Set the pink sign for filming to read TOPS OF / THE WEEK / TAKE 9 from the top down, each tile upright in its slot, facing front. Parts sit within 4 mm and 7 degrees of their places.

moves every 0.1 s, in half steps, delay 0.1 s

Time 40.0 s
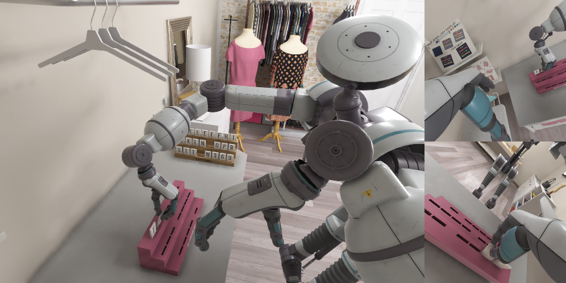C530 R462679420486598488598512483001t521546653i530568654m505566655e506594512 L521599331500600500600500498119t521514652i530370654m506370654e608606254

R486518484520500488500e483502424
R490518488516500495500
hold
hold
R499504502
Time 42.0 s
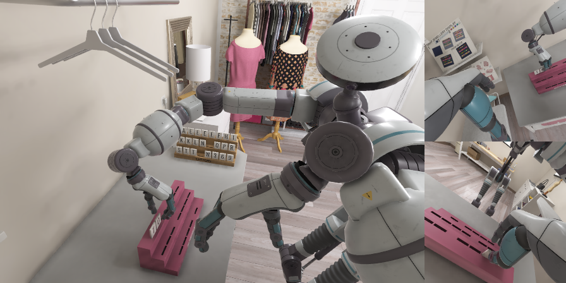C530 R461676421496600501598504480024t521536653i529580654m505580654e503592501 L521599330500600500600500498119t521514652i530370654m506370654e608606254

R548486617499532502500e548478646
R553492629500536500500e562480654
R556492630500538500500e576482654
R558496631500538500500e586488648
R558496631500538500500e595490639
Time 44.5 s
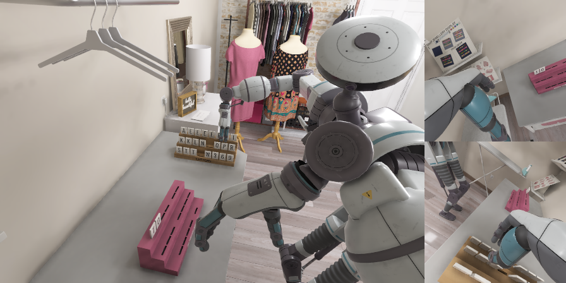C530 R528681577503599513481513403024t521536653i529580655m506580654e634594597 L521599331500600500600500498119t521514652i530370654m506370654e608606254

R503524508
R499508502
hold
hold
R501514503t500503500i500497500m500498500
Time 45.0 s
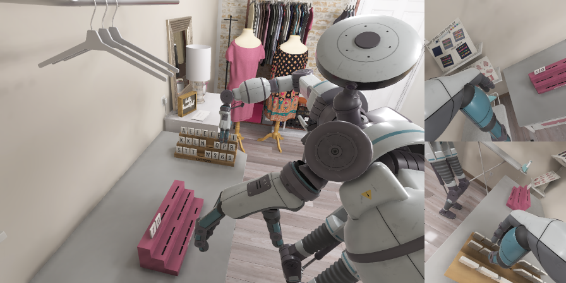C530 R529685579503599514480514403024t521536653i529580655m506580654e634594597 L521599331501600500600499498119t521514652i530370654m506370654e608606254

R500530504499500502500t500506500i500494500m500495500
R499538506i500493500
R502534505t500506500i500493500m500495500
R501524503t500505500i500493500m500495500
R502514501t500505500i500493500m500495500
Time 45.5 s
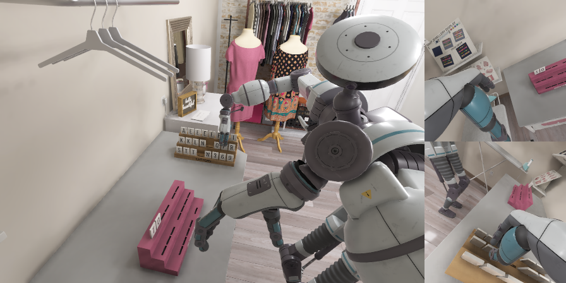C530 R529692580503599513480513403010t521543654i529571655m506574654e632593597 L521599331501600500600499498119t521514652i530370654m506370654e608606254

R500506500t500505500i500494499m500495500
Rt500500499i500498499m500495500
Rt500500499m500495500
Rt501505499i500496499m500500499
Rt501512497i500492498m500500499
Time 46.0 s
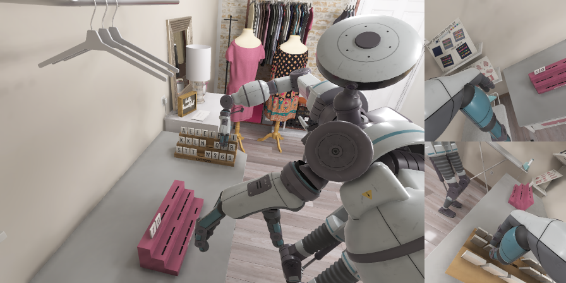C530 R529693580503599513480513403004t521543654i529568655m506567655e632593597 L521599331500600500600500498119t521514652i530370654m506370654e608606254

Rt501517495i500489496m500498498
Rt501517495i500488496m500496498
hold
R499498502
R500494500i499488495
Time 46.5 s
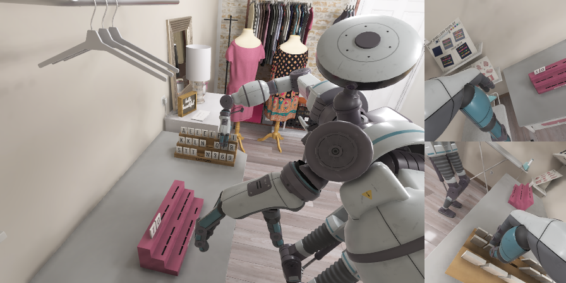C530 R529693580503599513480513403002t521546654i531567656m506569654e632593597 L521599331500600500600500498119t521514652i530370654m506370654e608606254

R500488500
R500482500
R500478500
R499468497
R499458493
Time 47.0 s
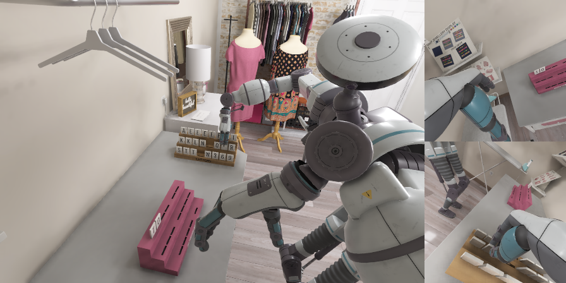C530 R529689580503599513479513403001t521546654i530567655m506569654e633593597 L521599331500600500600500498119t521514652i530370654m506370654e608606254

R494448481502494501500e505504498
R486440466502490501500e496506500
R474440437504482500500e476498503
R463448411504474500500e453492505
R454460389505468503500
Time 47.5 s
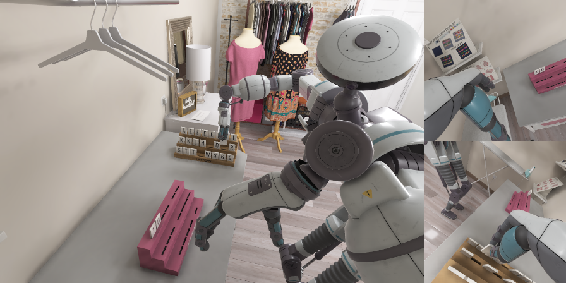C530 R525675571500599516489516402001t521546654i530567655m506569654e633593597 L521599331500600500600500498119t521514652i530370654m506370654e608606254

R450470380505466503500
R450478375505464503500
R448484374504462505500
R449492372503462506500
R449494372503462506500e380478483
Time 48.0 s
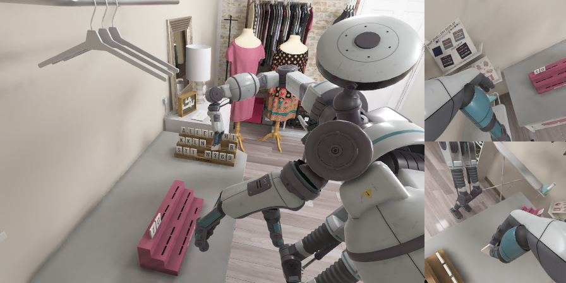C530 R512669540491598520519521404001t521547654i530567655m506569654e611589597 L521599331501600500600499498119t521514652i530370654m506370654e608606254

R449498372503464506500e374476473
R449498372503464506500e368476463
R451502373502462505500e371476458
R450500375503462508500
R449498377503464508500
